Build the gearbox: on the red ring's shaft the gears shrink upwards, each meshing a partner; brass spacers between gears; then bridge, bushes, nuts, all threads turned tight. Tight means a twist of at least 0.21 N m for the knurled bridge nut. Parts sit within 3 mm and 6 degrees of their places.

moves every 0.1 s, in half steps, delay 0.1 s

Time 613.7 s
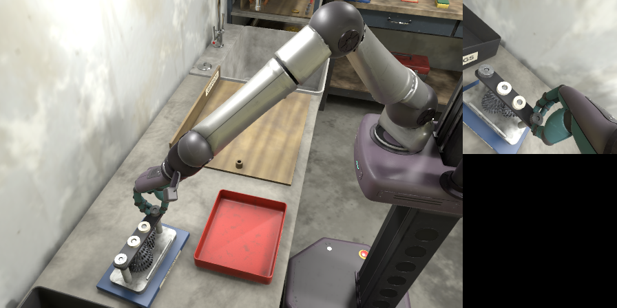C543 R454678393500600500402500520020t513529624i524562625m506564625r490543556l478542551e548572413

R502496502500508500500
R502496502500508500500
R502496502500508500500
R502496502500508500500
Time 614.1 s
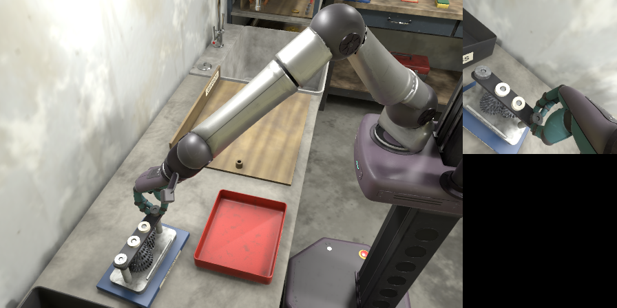C543 R454678393500600500403500525019t515529624i524562625m505563625r490543556l478542551e548573411

R502496502500508502500
R502496504500508502500
R502496504500508500500
R502496502500510500500
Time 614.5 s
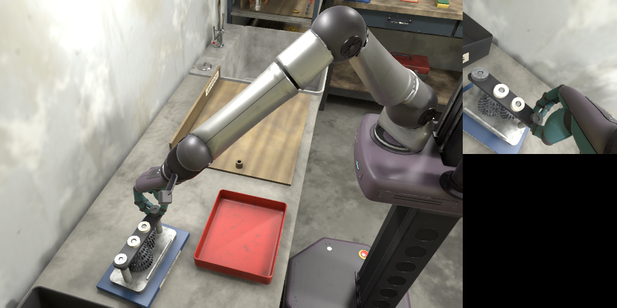C543 R454678393500600500404500529019t515529624i524562625m505563625r490543556l478542551e549573410

R502498502500514500500
R502496502500518500500
R502496502500518500500
R502498504500514500500
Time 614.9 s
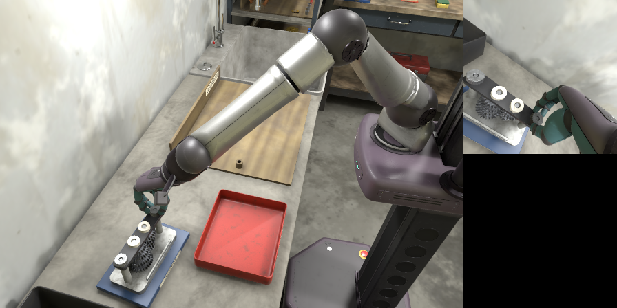C543 R454678392500600500407500537019t515529624i524562625m505563625r490543556l478542551e549574407

R502498504500510500500
R502496504500508500500
R502496504500508500500
R502498504500510500500
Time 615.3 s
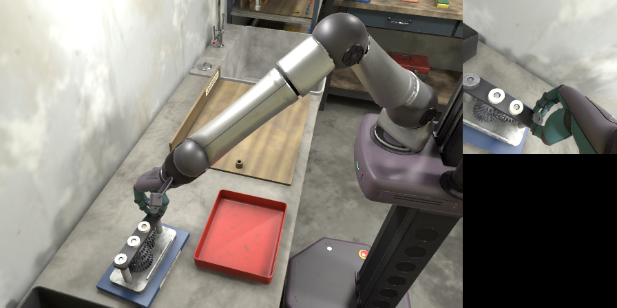C543 R454678392500600500409500542019t515529624i524562625m505563625r490543556l478542551e549575406

R502498504500514500500
R502496504500518500500
R502496504500516500500
R504498504500514502500e496508496
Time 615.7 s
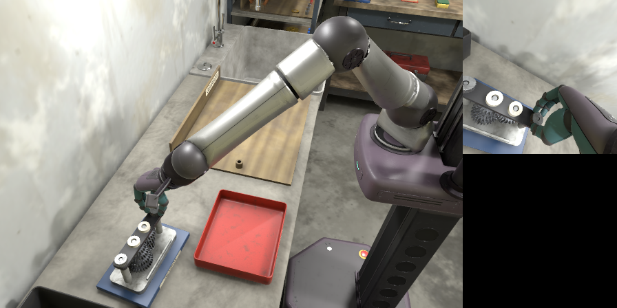C543 R453678392500600500413500549019t514529624i524562625m505563625r490543556l478542551e549576405

R504498504500510502500
R504498504500510500500
R502498504500510500500
R504498504500510500500
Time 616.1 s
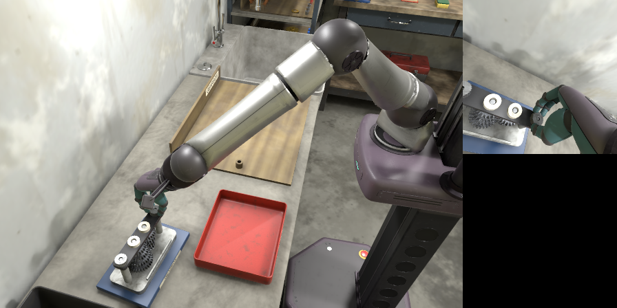C543 R453678392500600500416500554019t514529624i524562625m505564625r490543556l478542551e548577404

hold
hold
Rt510529489i497486495m500485493
hold
hold
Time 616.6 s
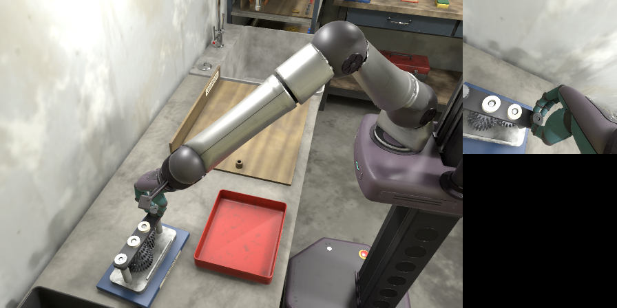C543 R453678392500600500418500557019t513529624i524561625m505564625r490543556l478542551e548577404

R502498502500500500500
hold
hold
Rt511530488
R502498502500500500500
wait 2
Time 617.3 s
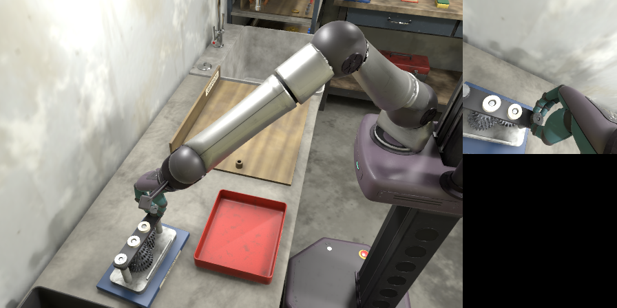C543 R453678392500600500417500556019t514529624i524561625m505564625r490543556l478542551e548577404

hold
Rt509524492i497489496m500488495
Rt503509498i499496499m500495498
Rt500499500i500501500m500501500
Rt500497500i500503500m500503500
Rt501496500i500505500m500505500
Rt501493500i500510500m500509500r500498503l500499501
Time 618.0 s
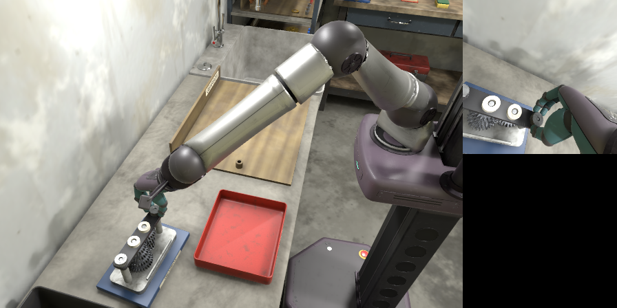C543 R453678393500600500417500556026t514525624i524565625m505567626r490543556l478542551e548577404

Rm501506500r500498506l501498505
Rt501497500i499505500r500499505l500499504
Rr500500503l501498504
R504496504500502500500t500501500r500500502l501498503
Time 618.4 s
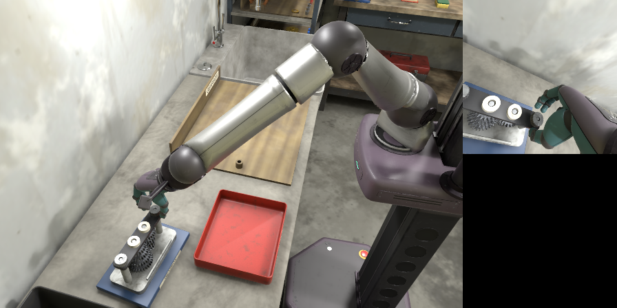C543 R453678392500600500417500556038t515520624i524573625m506573626r490541561l478540556e548577404

R504496506500500500500t500501500r500500502l501499503
R504496506500472500500r500500502
R504498504500438500500r500500502
R504498504500412500500r500500502l500500501
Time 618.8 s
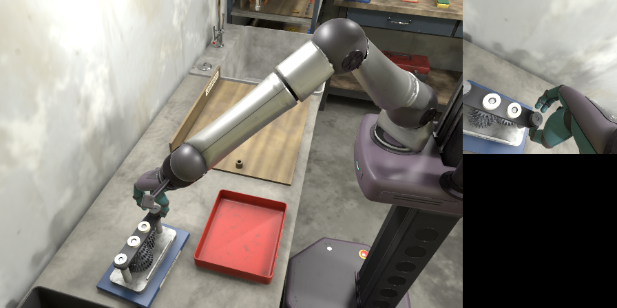C543 R454678393500600501410500543038t515521624i524573625m506573626r490541564l479539558e548575407

R504498502498404500500l500500501
R502498502498404500500r500500501
R502498500498404500500
R502498502500406500500
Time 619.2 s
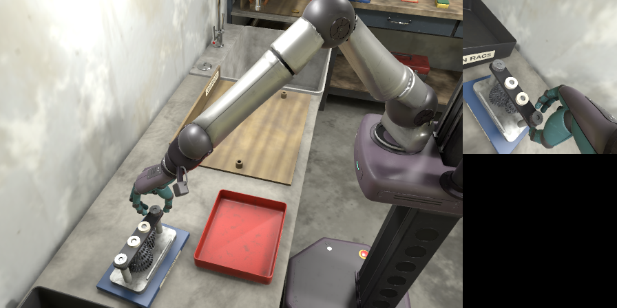C543 R454679393501600501401501484038t515521624i523574625m506573626r490541566l479539559e544572429

R502496500498406500500
R504494498498404500500i501496500
R506492496496404500500
R508492493494424500500i502492499
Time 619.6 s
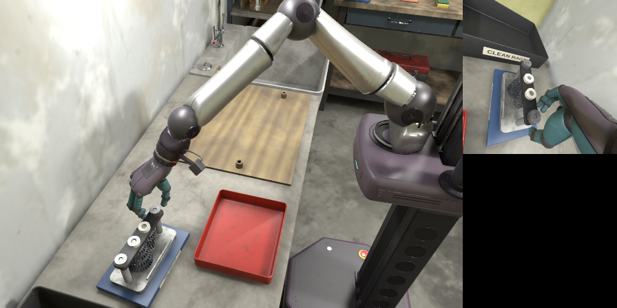C543 R452679395499600503426501433041t515521624i520579626m506573626r490541566l479539559e537589461

R513492491494456498500i503490499
Ri504489499
Ri502497500
R500502502i501502500
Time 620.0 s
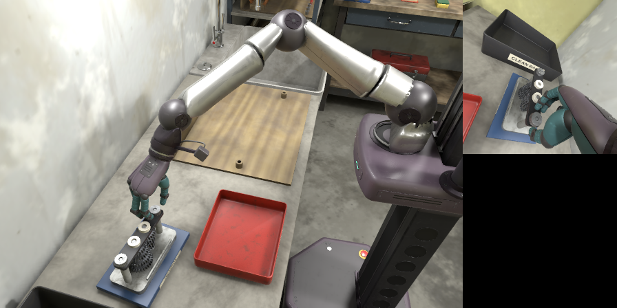C543 R454677393499600501440500420036t515521624i523569625m506573626r490541566l479539559e536597467

Re496514504
Ri500502500
hold
R502500500
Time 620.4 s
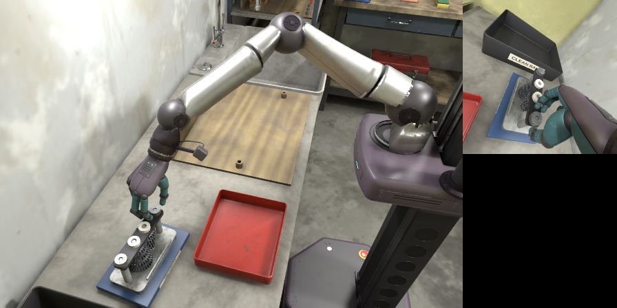C543 R454678393500600500440500420037t515521624i524572625m506573626r490541566l479539559e535598467

R500500498
hold
hold
hold
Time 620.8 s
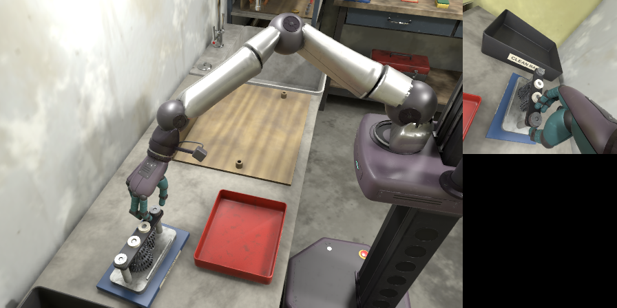C543 R453678393500600500440500420037t515521624i524572625m506573626r490541566l479539559e535599467

Rt500503500i500498500m500497500
Rt500505500i500496500m500494500
Rt500505500i500495500
Rt500505500i500496500m500494500
Rt500499500i500496500m500494500
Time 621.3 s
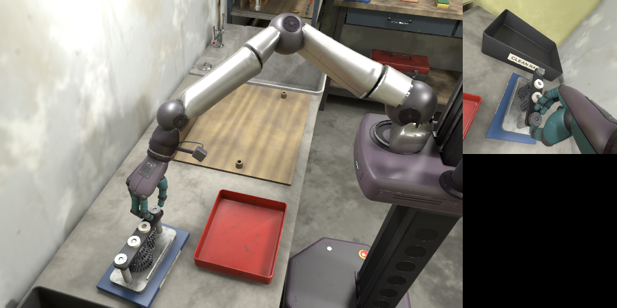C543 R453678393500600500440500420027t515525625i524567625m506567626r490541566l479539559e535599467

Rt500499500i500496500m500494500
Ri500495500m500494500
Ri500495500m500499499
Ri500497500
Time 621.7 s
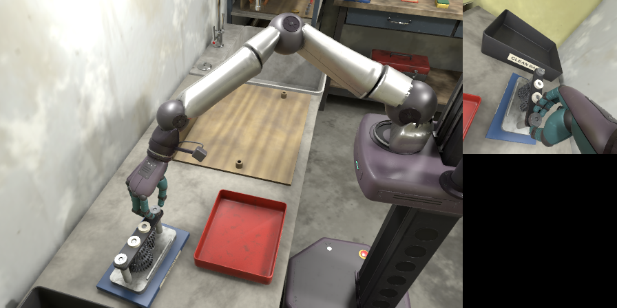C543 R453678392500600500440500420024t515524625i524562626m506562626r490541566l479539559e535599467

Rt501511498i499497499m500494498
Rt502521494i498493497m500489496r500500497l500501498
Rt502523493i498491496m500488495l501500497
Ri499490497m499488495r500500497l501501497
R504498502500502500500t502521494r500500497l501501497
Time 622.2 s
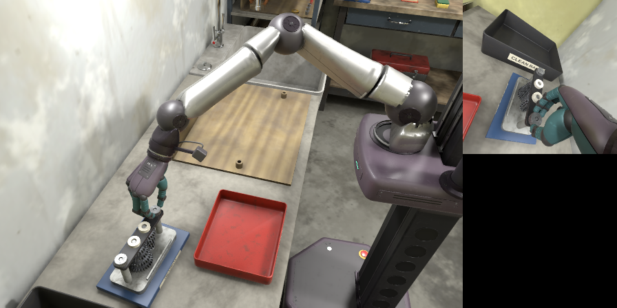C543 R453678393500600500440500420020t515527624i524562625m506561625r490541563l479539557e535599467

R504498502500506500500
R502498502500510500500r500500497l500500498
R502498502500510500500i498489496m500488495l500500498
R502498502500510500500r500501497l500500498
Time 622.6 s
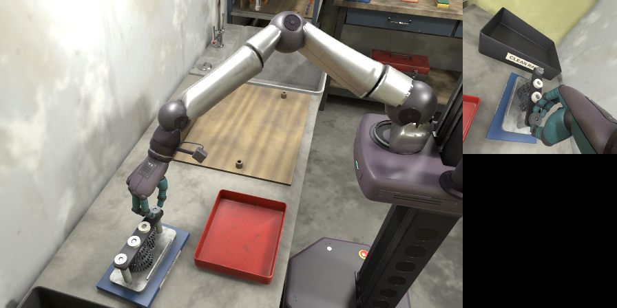C543 R453678393500600500436500423020t514527624i525562625m506561625r490541559l479540554e535597466

R502498502500512500500t503523493i497489496m500487495l500501498
R504498502500512500500t504526491i497488496m500486494
R502498502500512500500t505529490i497486495m499484493r499501498l500501499
R502498502500512500500t506529489l500501499
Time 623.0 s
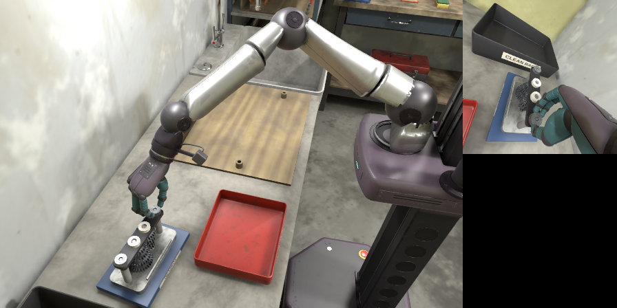C543 R453678393500600500431500427020t513527624i524561625m506561626r490542557l479541552e536594464

R502498502500512500500r500501499
R502498502500512500500
R502498502500512500500
hold
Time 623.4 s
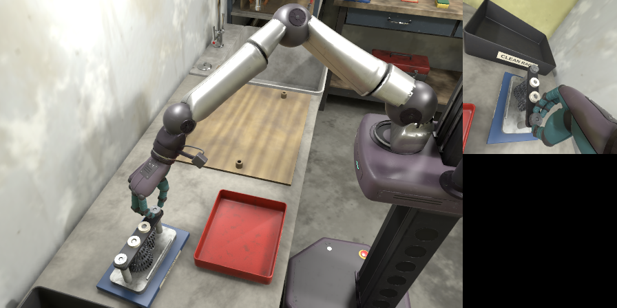C543 R454678393500600500426500432019t511527624i524561625m505561626r490543556l478542551e537591462

R502498502500506502500
R502498502500506502500t509529489
R502498502500506500500
hold
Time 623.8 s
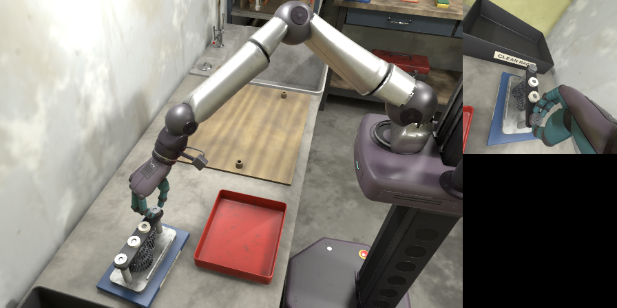C543 R454678392500600500424500435019t511527624i524561625m505561626r490543556l478542551e537589461

R502498502500504500500t511529489
R502498502500506500500
hold
R502498502500506500500
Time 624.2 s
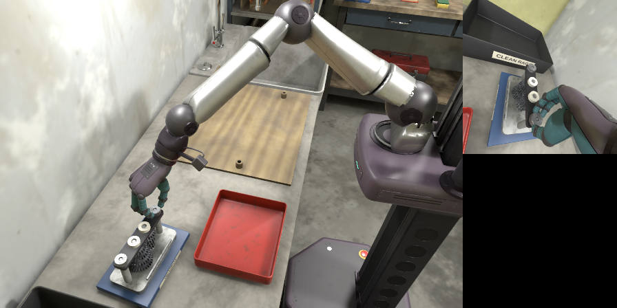C543 R454678392500600500423500436019t512527624i524561625m505561626r490543556l478542551e537588460

hold
R502498502500506500500
hold
R502498502500506500500
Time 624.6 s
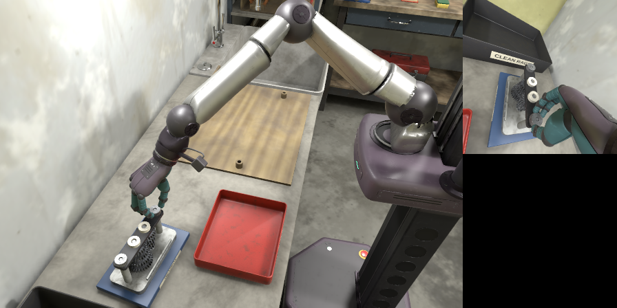C543 R454678392500600500421500438019t512527624i524561625m505561626r490543556l478542551e538587459

Rt511530489i497486494
R502498502500506500500
hold
R502498504500506500500
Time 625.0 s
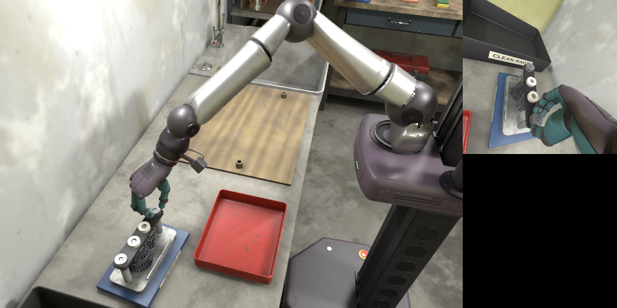C543 R454678392500600500420500440019t514527624i524561625m505561626r490543556l478542551e538586458

R502498502500500500500
hold
hold
hold
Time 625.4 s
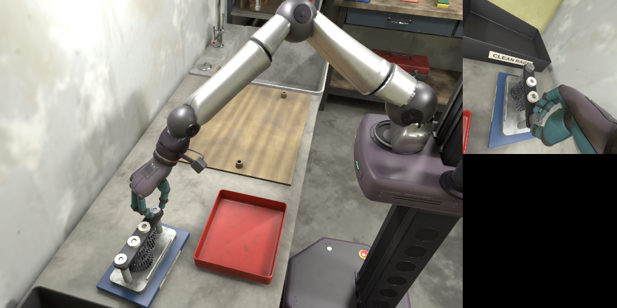C543 R454678392500600500420500440019t515527624i524561625m505561626r490543556l478542551e538586458

hold
R502498502500504500500
R502498502500508500500
R502498502500510500500
R502498502500510500500
R502498502500510500500
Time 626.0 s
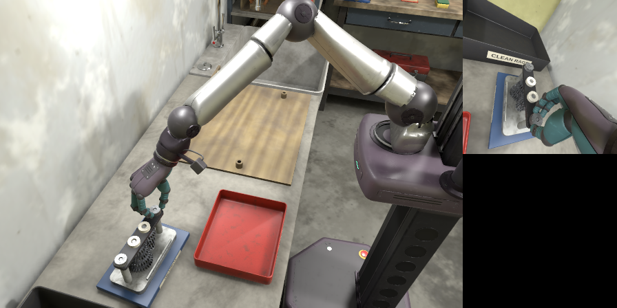C543 R454678392500600500418500443019t514527624i524560625m505561626r490543556l478542551e538585456

R502498504500508500500
R502498502500506500500
hold
hold
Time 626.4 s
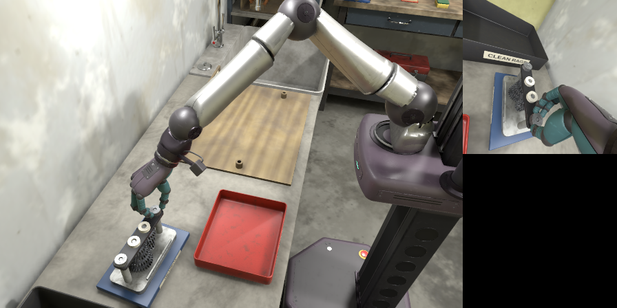C543 R454678392500600500416500445019t514527624i524560624m505562626r490543556l478542551e539583454

hold
Rt505516496i498493498m500491496
Rt501500500i500499500m500499500
R502498504t500498500i500502500m500502500
Rt500496500i500504500m500504500
Rt501492500i500510500m500512499r500499502l500499501
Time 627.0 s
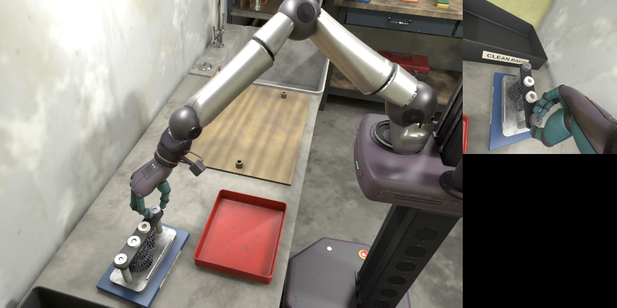C543 R453678393500600500416500446025t514524624i524563625m505564626r490543556l478542551e539583454

Rt501494500i500511500r500497503l501497503
Rt501498500i500507500m501506499r500498506l500498505
Rt501502500m501500500r500499504l500499503
R502490500r500500503l500500502
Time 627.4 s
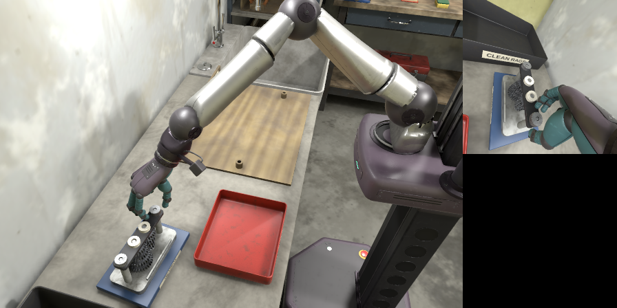C543 R454678393500600500416500446039t515519624i524573625m506574625r490540561l478539555e539583454

R502478500r500500502l501500502
R497466488498498500500r500500502
R490462469500494500500r500500502l500500502
R478466441500486500500r500500502l500500502
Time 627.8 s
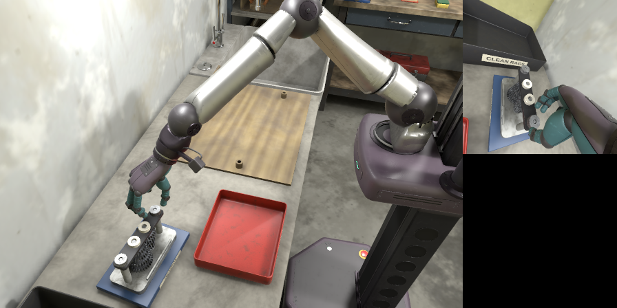C543 R453674390500600500416500445038t515521624i524573625m506573626r490540564l479539557e539582454

R468474416500480502500
R462486402500476500500r500500502l500500501
R461494396500474500500
R464502404498476500500
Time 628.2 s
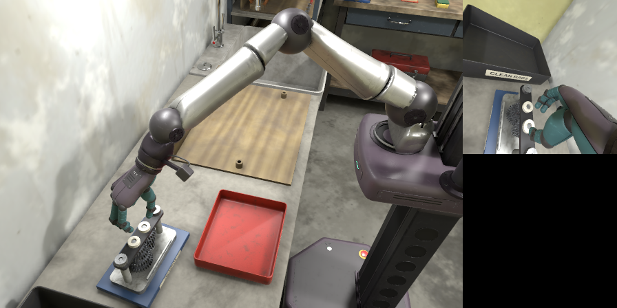C543 R446670374501600500425501434038t515521624i524573625m506573626r490540566l478539559e532592445

R468510416498478502500
R476516437498484502500
R483520455500490502500
R492522474
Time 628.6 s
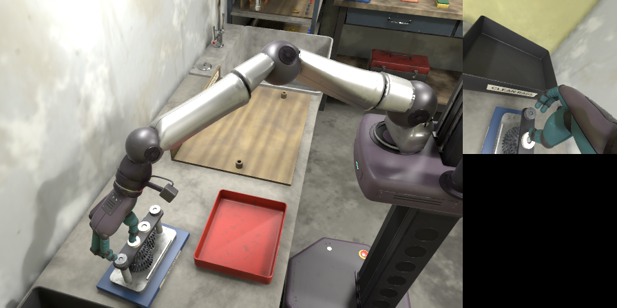C543 R440673360500600500433500426038t515521624i524573625m506573626r490540566l478539559e527604434

R497520488
R502516498
R502512502
R502508502
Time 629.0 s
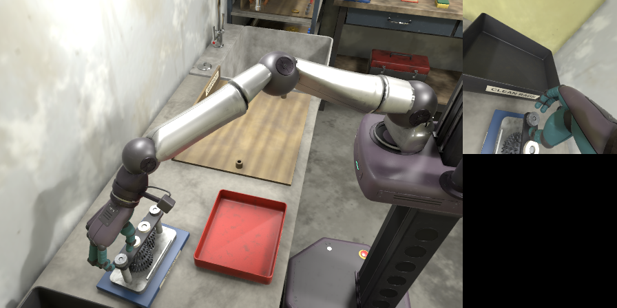C543 R440677359500600500433500426038t515521624i524573625m506573626r490540566l478539559e527606432

R502504502
R502502502
hold
hold
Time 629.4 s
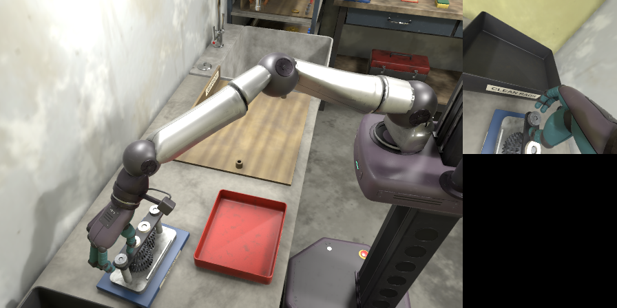C543 R440678359500600500433500426038t515521624i524573625m506573626r490540566l478539559e526607432

hold
R506496500
hold
R506498500
hold
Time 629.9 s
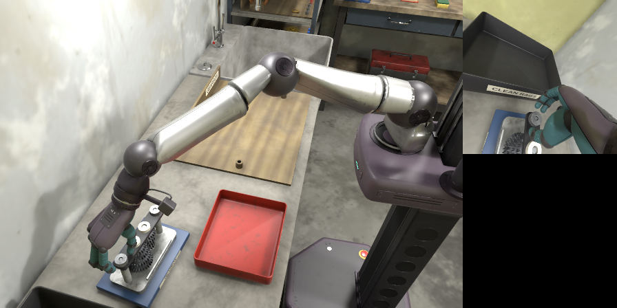C543 R440678358500600500433500426038t515521624i524573625m506573626r490540566l478539559e526606432

R504498502
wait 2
Rt500505500i500496501m500494500
hold
Rt500505500i500495500m500494500
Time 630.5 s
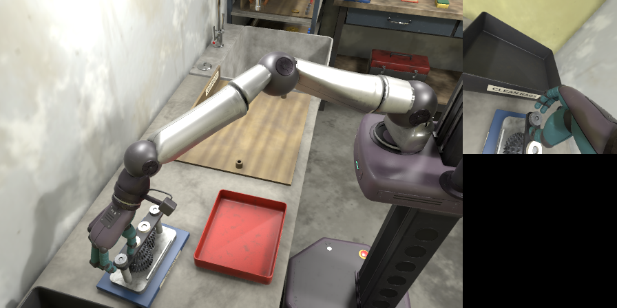C543 R440678358500600500433500426030t515524624i524570626m506568626r490540566l478539559e527606432

Rt500504500i500493500m500494500
Rt500504500i500494500m500494500
Rt500499500i500494500m500499500
Rt500505499i499496499m500496498
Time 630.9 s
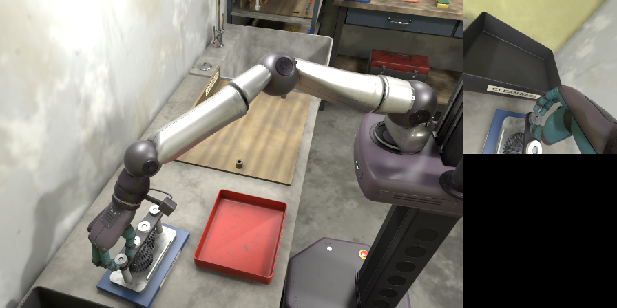C543 R440678358500600500433500426023t515526625i524564626m506564626r490540566l478539559e527606432

Rt501517495i498492497m500491496r500500498l501500499
Rt502523493i498490496m499488495r500500497l501501497
hold
Ri498489497r500500497l501500497
R502496502500506500500r500500497l500500498
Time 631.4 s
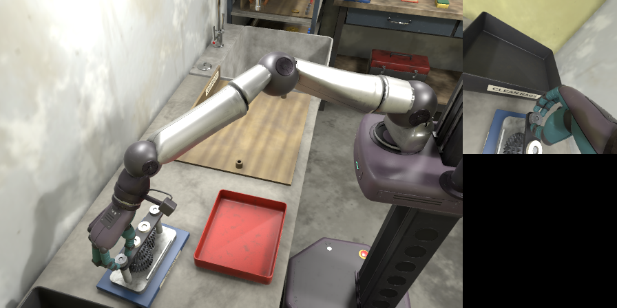C543 R440678358500600500433500426020t515528624i524564625m505563625r491540563l479540556e527606432

R502496502500514500500r500500497l500500498e502494496
R502498502500520500500
R502498502498522500500r500500497l500501498
R504498502500522500500
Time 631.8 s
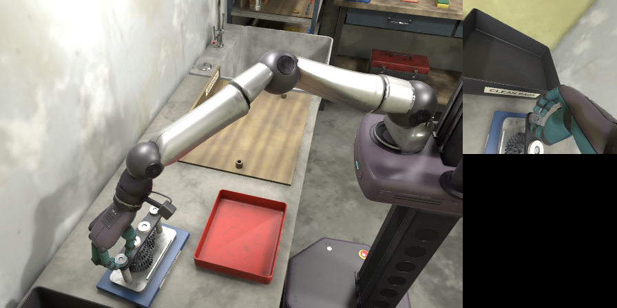C543 R440678358500600500426500433020t515528624i524563626m505563625r491540560l479540554e527604432

R504498502500522500500
R504498502500522500500r499501498l500501498
R502498502500522500500
R502498502500522500500
